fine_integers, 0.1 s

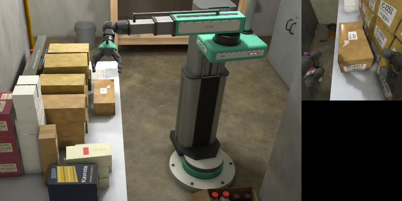R 237 -723 1059, 86 -21 -46, -24 -97 0, 107, tips 18 -62 147, 18 61 147, -18 62 147, -18 -62 147. Camera 1831 -974 1962, -79 24 -56, 26 96 4
23678,-72269,105869,25638,-3174,15572,10722,1828,-6179,14664,1842,6143,14666,-1842,6164,14673,-1842,-6198,14680

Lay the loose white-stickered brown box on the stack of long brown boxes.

23680,-72270,103419,25471,-3149,15813,10766,1833,-6193,14661,1842,6179,14659,-1842,6200,14666,-1842,-6232,14674
